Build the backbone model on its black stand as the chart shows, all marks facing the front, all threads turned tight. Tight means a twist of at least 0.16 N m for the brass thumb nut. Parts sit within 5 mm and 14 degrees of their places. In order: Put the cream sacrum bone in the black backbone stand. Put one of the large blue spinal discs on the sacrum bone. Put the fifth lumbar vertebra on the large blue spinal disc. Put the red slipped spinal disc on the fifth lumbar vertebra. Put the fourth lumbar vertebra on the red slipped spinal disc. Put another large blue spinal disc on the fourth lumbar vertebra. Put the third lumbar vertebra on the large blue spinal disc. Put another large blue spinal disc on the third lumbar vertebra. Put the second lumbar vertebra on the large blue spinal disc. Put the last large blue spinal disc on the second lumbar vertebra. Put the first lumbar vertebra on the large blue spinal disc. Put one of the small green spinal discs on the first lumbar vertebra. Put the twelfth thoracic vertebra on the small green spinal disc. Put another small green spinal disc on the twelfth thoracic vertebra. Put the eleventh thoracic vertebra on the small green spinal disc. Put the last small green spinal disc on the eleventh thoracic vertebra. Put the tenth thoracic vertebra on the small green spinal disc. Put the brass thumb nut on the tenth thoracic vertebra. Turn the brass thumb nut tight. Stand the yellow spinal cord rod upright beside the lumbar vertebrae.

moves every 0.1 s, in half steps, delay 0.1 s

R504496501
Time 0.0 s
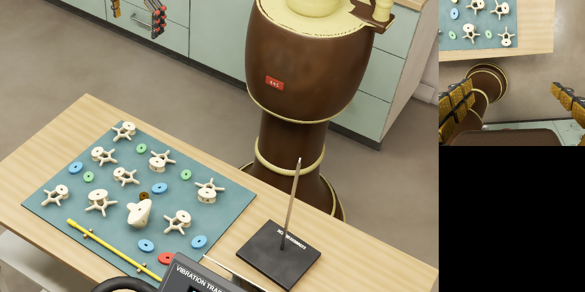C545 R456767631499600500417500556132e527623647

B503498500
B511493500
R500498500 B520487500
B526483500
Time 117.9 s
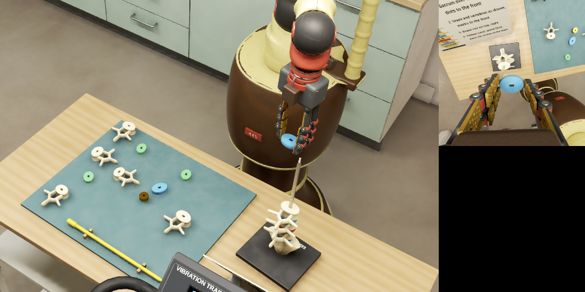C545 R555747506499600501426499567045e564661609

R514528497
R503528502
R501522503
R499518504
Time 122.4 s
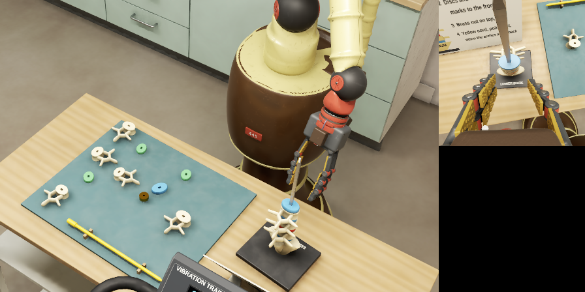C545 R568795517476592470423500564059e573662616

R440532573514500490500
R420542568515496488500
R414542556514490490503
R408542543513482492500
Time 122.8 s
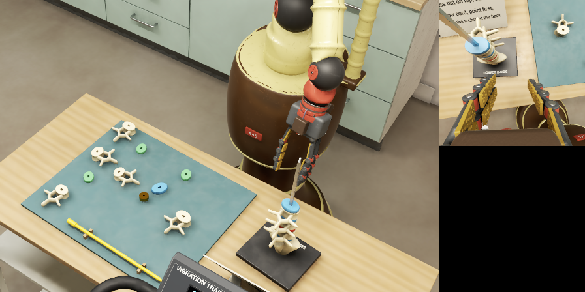C545 R555801532483596478422500562059e567660620

R404542526513474492500
R403538506512468493500
R403534492509464497500
R407532485508462498500
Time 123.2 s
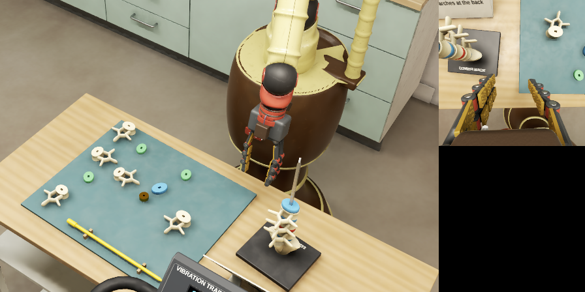C545 R539809536492598483413501549062e559662615

R410530484508460498500
R410528484508460498500
R410530484507462500500
R408530483509462501500
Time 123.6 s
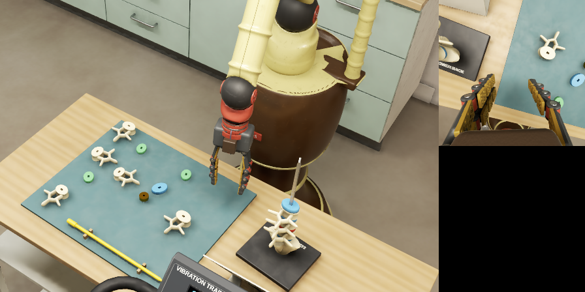C545 R520816533498599488403501524062e547668604

R409532482509462501500
R411532483508462503500
R419536485508464503500
R434540488508464503500
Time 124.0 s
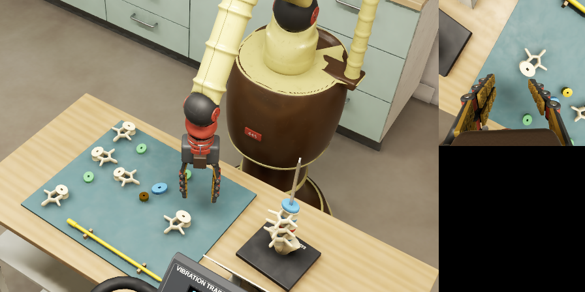C545 R501823528501600494400501497062e535677595

R451544492506468502500
R473538497503476502500
R489526502502486504500
R498512503
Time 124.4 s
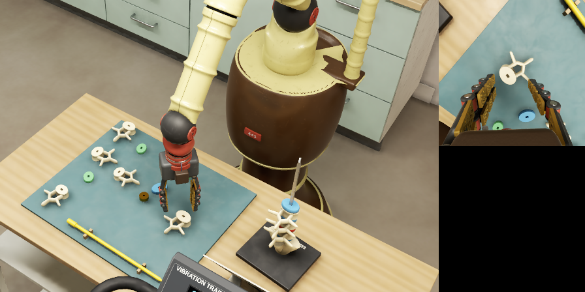C545 R491832526502600500403501476062e527686588

R501502503499498502500
hold
R499496502
hold
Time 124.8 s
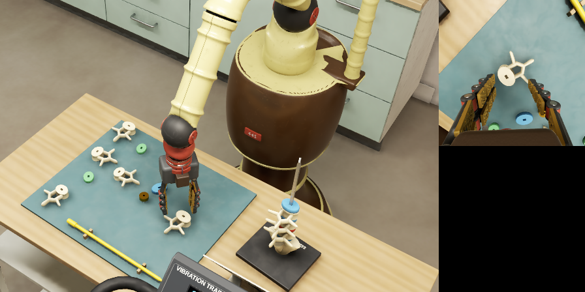C545 R490834526500600500404500473062e527687587

hold
hold
R500496500
hold
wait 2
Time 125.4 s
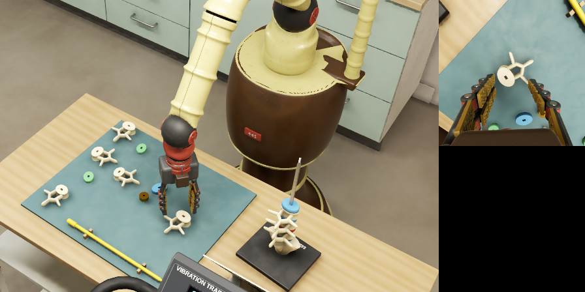C545 R490834526500600500404500473062e527687587

R499498502500496500536
R498498499500490500500
R499500494500480500500
R497500491500470500500
R496500488500464500500
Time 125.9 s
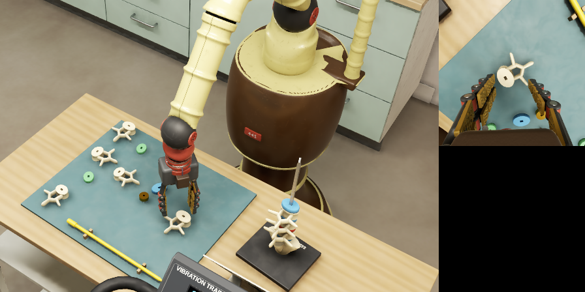C545 R490834525500600500407500463067e527688586

R496500488500462500500
R498502489500462500500
R497504491500464500500
R497506491498470499500
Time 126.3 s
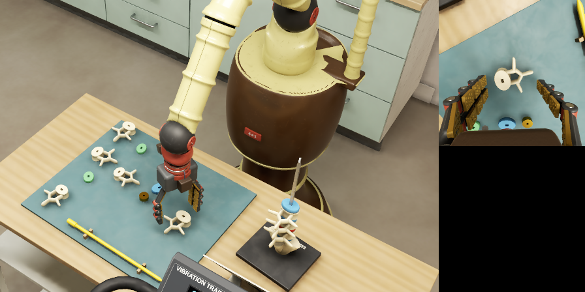C545 R489835522500600501418500443096e526690584

R497512493498480499500
R498526499500490500500
R501536503500496500500
R501534503
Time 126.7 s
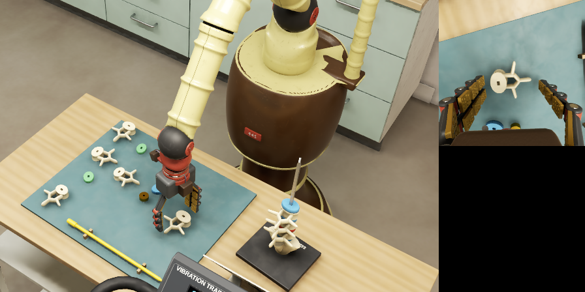C545 R489838520500600500428500431098e525692582

R499522502
R499508502
hold
hold
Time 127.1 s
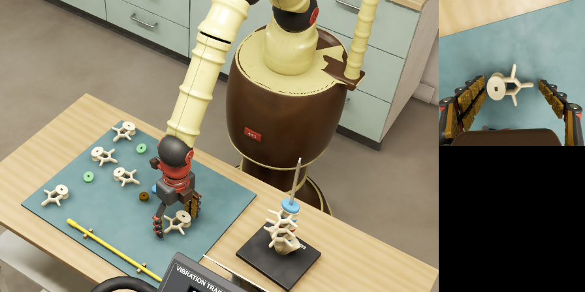C545 R489844520500600500428501430098e524696580

R501496503500500500481
hold
hold
hold
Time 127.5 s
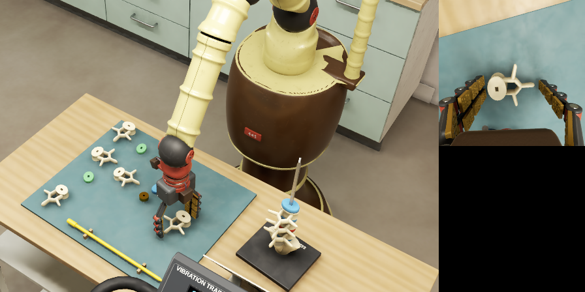C545 R489844521500600501428501430098e524696580

hold
hold
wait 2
R499496502499500502495
R499486502
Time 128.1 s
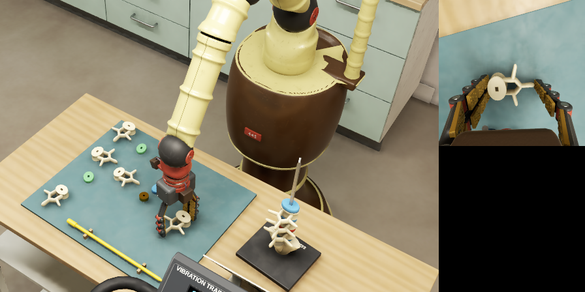C545 R489844521500600501428501430083e524696580

R501474503
R499454502
R499442502
R499446502
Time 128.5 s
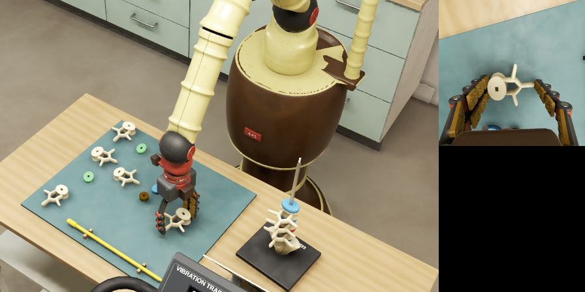C545 R489840521499600500428500430083e525693582

R501462503
R499482504501500498500
R499492502
hold
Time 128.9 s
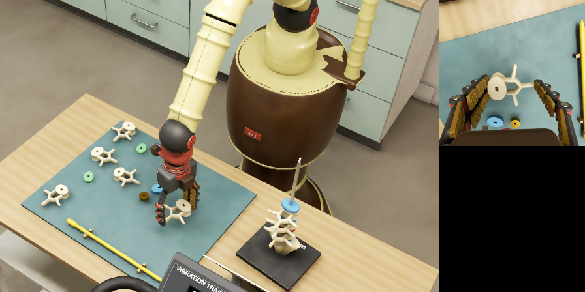C545 R489832521500600500428500430083e527689585

hold
hold
R506482502
R513466499
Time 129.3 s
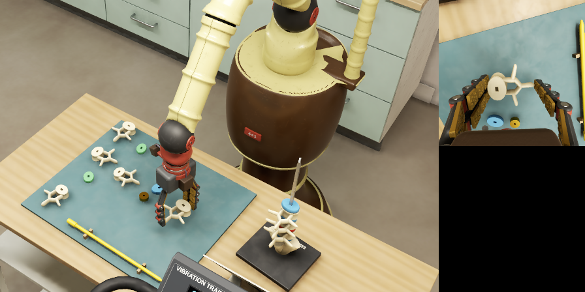C545 R489832520500600500428500430083e527689585

R526438493500498500500
R537416491
R543396485500496500500
R548390486
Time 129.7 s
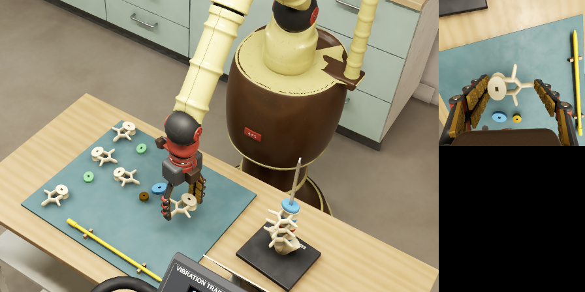C545 R495819519500600500429500430083e534680590

R549390487501496498500
R548388486
R548388486501496498500
R549388484
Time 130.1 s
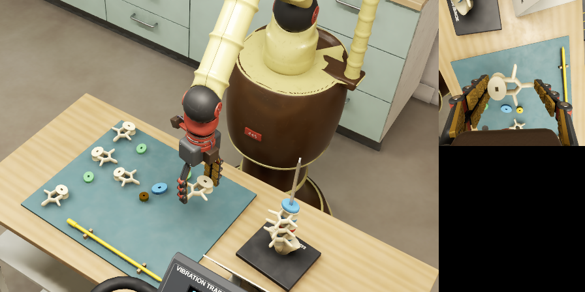C545 R504800516500600500431500428083e541673595

R550388485500496500500
R549388487
R548388486501496498500
R548390486
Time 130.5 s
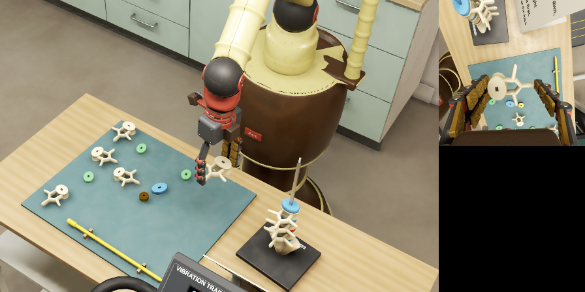C545 R514778512499600500432499426083e549666602

R552392482499496497500
R560396482
R574410479500496500500
R588426474500496500500
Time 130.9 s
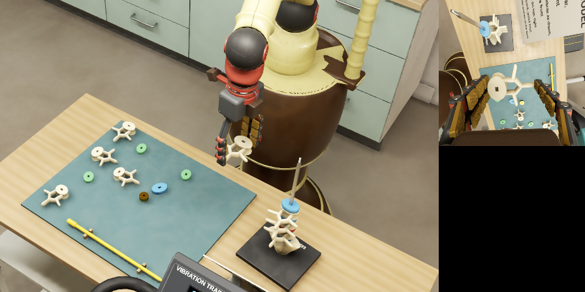C545 R527755508500600500434500425083e556662607

R601452470
R604474468501496498500
R592496472
R574510479
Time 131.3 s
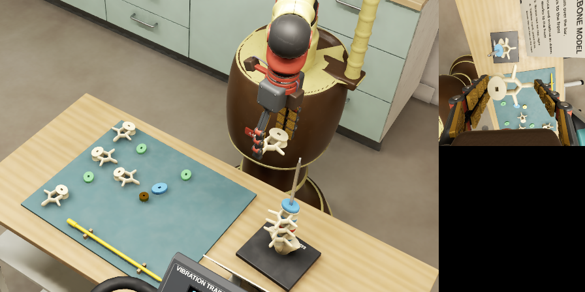C545 R544747503499600500436500423083e561662605

R544520491498498499500
R520526499
R503528502
R498526503
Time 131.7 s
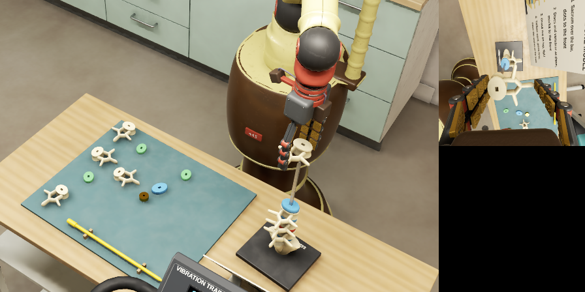C545 R555752499500600500437500422083e564663602

R499522502
R501516503
hold
R499500504
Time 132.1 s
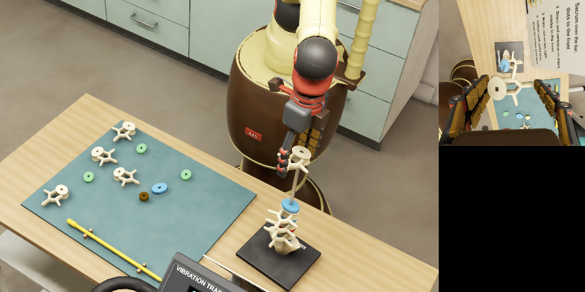C545 R555756499500600500437500422083e564664601

hold
hold
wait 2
R499508504
R499522504498500499500
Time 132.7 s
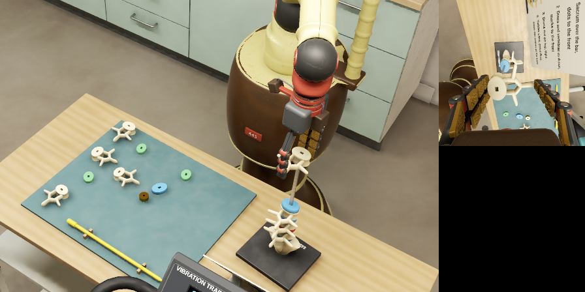C545 R555757499500600500437500422083e564664601

R499540504498500496500
R501548503494500491500
R501556503487500484500
R501556506481500478500
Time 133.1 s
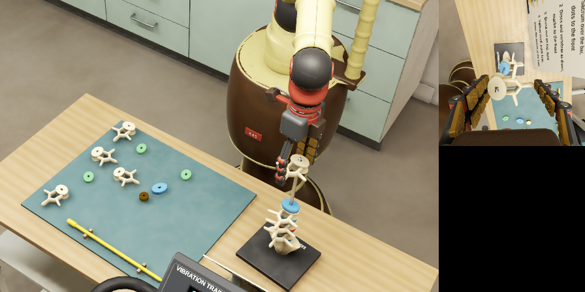C545 R555766499504600498437500422083e562665601

R501556506477500473500
R501558506476500470500
R501560506478500471500
R501558506480500475500
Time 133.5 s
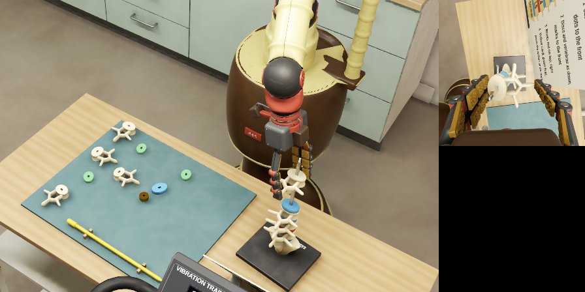C545 R555776499520597484437500422083e559665604

R502556504486500481500
R502556504492500487500
R502548504
R504538505
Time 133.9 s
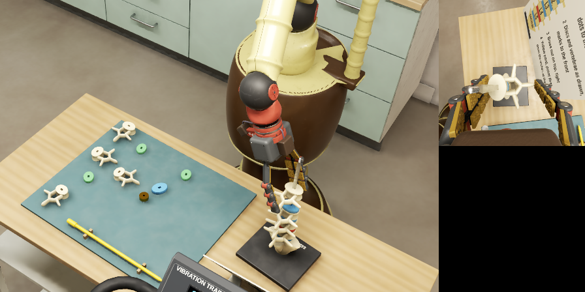C545 R554788499532591474437500422083e554667602

R505524503498500499500
R505518503498500499513
R504510505
hold
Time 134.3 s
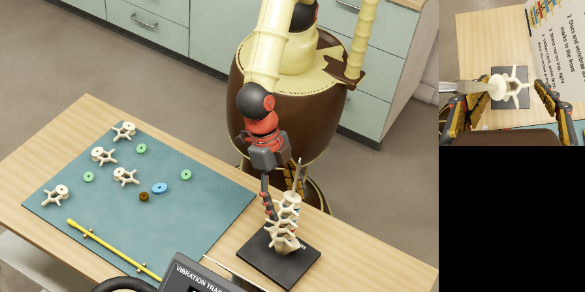C545 R554795499533591473437500422083e554669599

hold
R501496503
hold
hold
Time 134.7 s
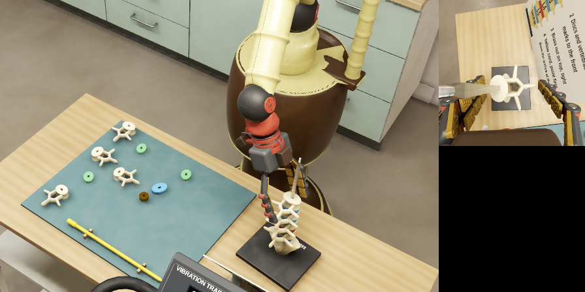C545 R555796499533591473437500422096e553670599

hold
hold
R491490511
R476484522
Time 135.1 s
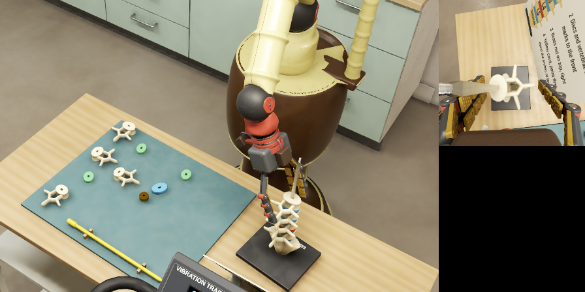C545 R555796499533591473437500422096e553670599

R452478540502500504500
R431480555506500506500
R415498564510498514500
R407522566516494520460
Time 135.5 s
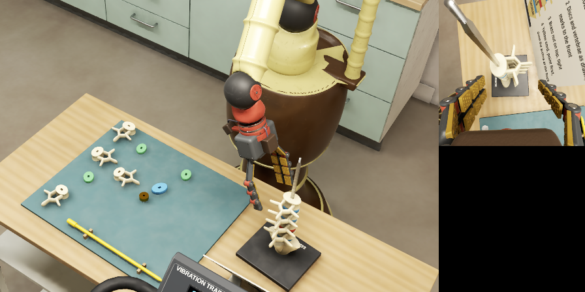C545 R544793508530592475437500422096e551667604

R406538563516482520460
R409544560512472518460
R414544559509466515500
R420540558507462514500
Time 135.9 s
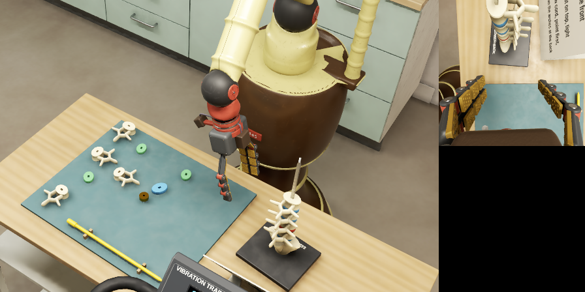C545 R526801520521597487449500414095e546668604

R424538555505460510460
R423536552503460509463
R424538551503460509500
R424536551502460511500
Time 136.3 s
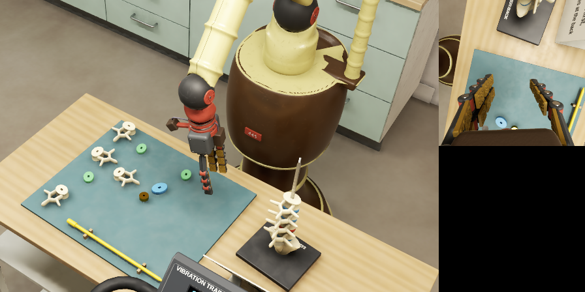C545 R510809530517598495474500403063e539672603

R426536552502458511500
R426536552501458510500
R424538551500460512500
R424538551498460511500
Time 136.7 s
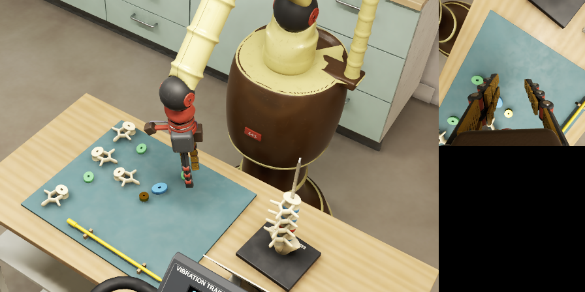C545 R495817540511599500503500400048e532675602

R427540550498460511500
R432540546498460511500
R442546538498460511500
R457550529499464509500
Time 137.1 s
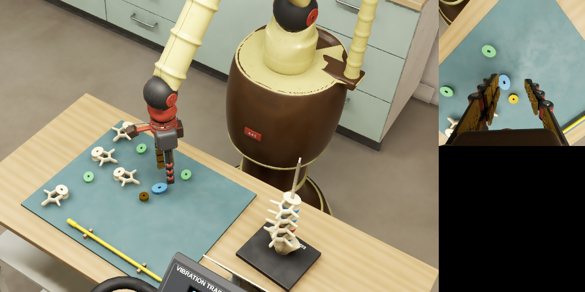C545 R480825549505600501530499405048e525679603

R475544517497474508500
R490530508498482506500
R498512503
R502502501
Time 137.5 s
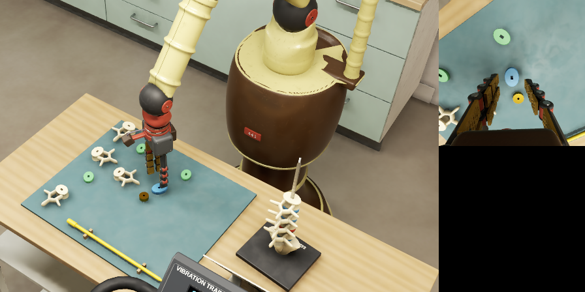C545 R476834553500600500546500411048e520684602

hold
hold
hold
R499508502
R502522501
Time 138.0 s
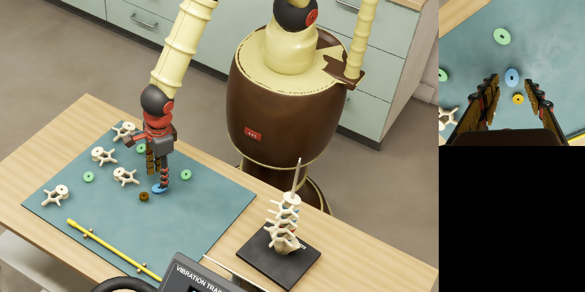C545 R476834552500600500546500411048e520684601

R502538501500502500500
R500544500
R501538503
R501524503
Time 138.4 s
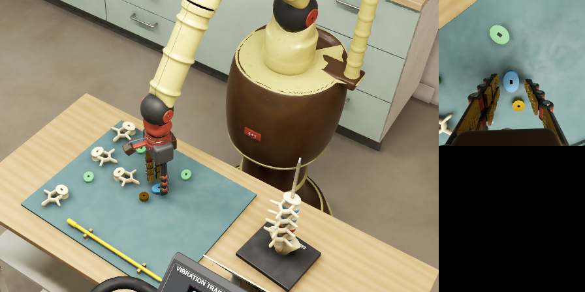C545 R476843552500600501545501411048e517689598

R502508504
hold
R502496501
R500496500498500499480
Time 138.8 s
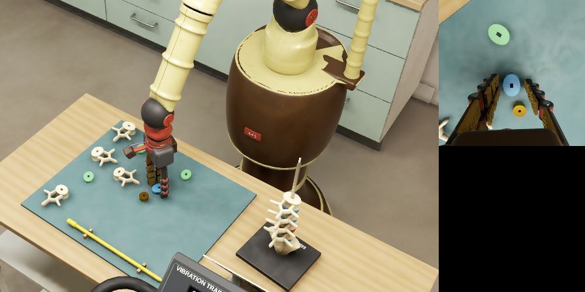C545 R476845552500600500545500411048e517690597

hold
hold
hold
hold
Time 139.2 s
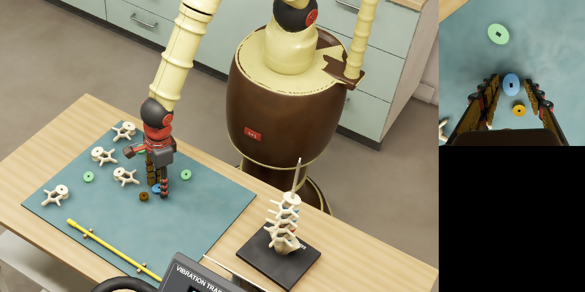C545 R476845552501600500545500411047e516690598

hold
hold
hold
hold
R501488503500500500495
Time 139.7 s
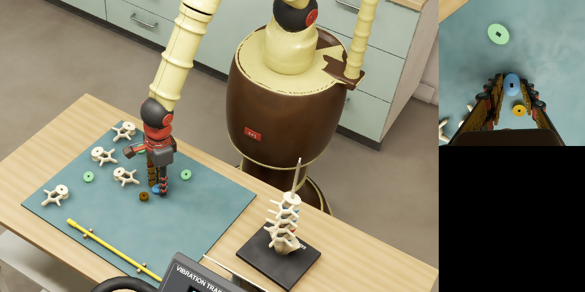C545 R476844552500600500545500411032e516690598

R501474503
R500454500
R502442501
R502448501
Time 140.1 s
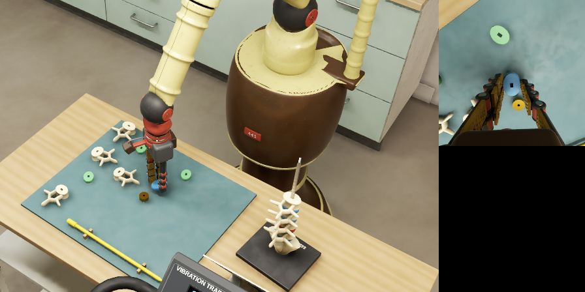C545 R476839552500600500545500411032e518687599

R501462503
R499482502
hold
hold
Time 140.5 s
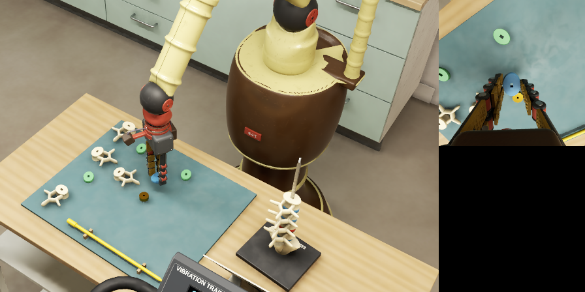C545 R476833552501600500545500411032e521683602

Re491492485
Re491492485
Re493494486
hold
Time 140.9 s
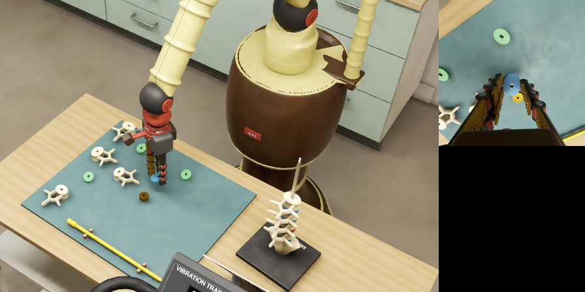C545 R476833552500600500545500411032e520682602

Re495498490
Re495498490
Re495498490
R504492501500502500500
R510482495500506500500
R525462488499510502500
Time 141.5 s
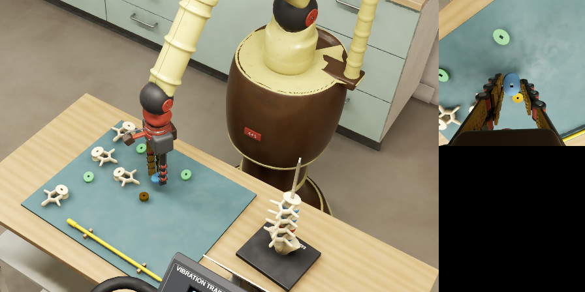C545 R476832552501600500545500410032e520682602

R539440480499516502500
R552420472500522500500
R557410468501526498500
R561408465501526498500
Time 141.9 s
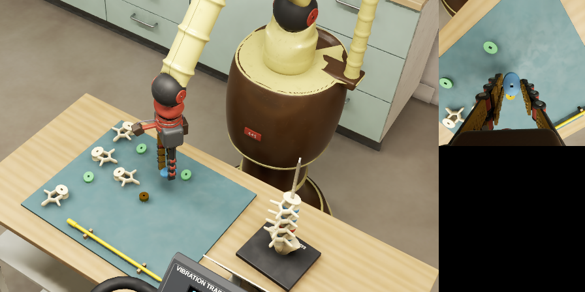C545 R484820547499600499533500406032e528676604

R561408465501526498500
R561406465501526498500
R561406465501526498500
R561406465500526500500
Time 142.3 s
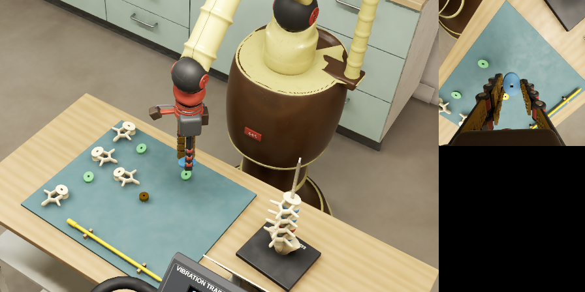C545 R498799539499600500513500401032e542666610

R560408467500528500500
R560406467500528500500
R560406467499526497500
R561406465499526497500
